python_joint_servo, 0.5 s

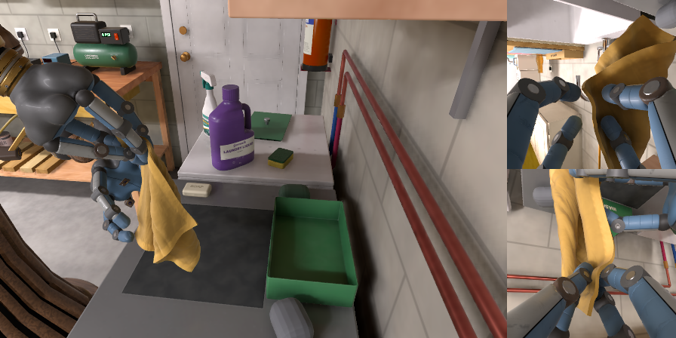R joints -68 108 101 127 130 75 32, 709 -55 362, 61 38 -70, 5 86 51, 0, tips 0 -10 184, 8 6 176, -6 7 178, -13 -10 182. L joints 62 12 -85 119 38 -48 -67, 685 -70 214, 65 -71 -27, 40 62 -68, 43, tips 0 31 179, 32 0 179, 0 -32 179, -32 0 179. Torso joints 435. Base. Camera 1006 -459 610, -21 82 -52, 97 25 0
right.servo_j([-1.182, 1.885, 1.767, 2.218, 2.269, 1.307, 0.556])
right.gripper.move(0.000)
right.move_thumb(0.000, -0.010, 0.184)
right.move_index(0.008, 0.006, 0.176)
right.move_middle(-0.006, 0.007, 0.178)
right.move_ring(-0.013, -0.010, 0.182)
left.servo_j([1.086, 0.215, -1.487, 2.073, 0.656, -0.831, -1.161])
left.gripper.move(0.043)
left.move_thumb(0.000, 0.031, 0.179)
left.move_index(0.032, 0.000, 0.179)
left.move_middle(0.000, -0.032, 0.179)
left.move_ring(-0.032, 0.000, 0.179)
torso.move(0.435)
base.move(0.000, 0.000, 0.000)

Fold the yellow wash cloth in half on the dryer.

right.move_thumb(0.000, 0.028, 0.158)
right.move_index(-0.025, 0.000, 0.150)
right.move_middle(0.000, -0.031, 0.147)
right.move_ring(0.033, 0.000, 0.146)
left.gripper.move(0.040)
left.move_thumb(0.000, 0.028, 0.179)
left.move_index(0.029, 0.000, 0.179)
left.move_middle(0.000, -0.029, 0.179)
left.move_ring(-0.029, 0.000, 0.179)
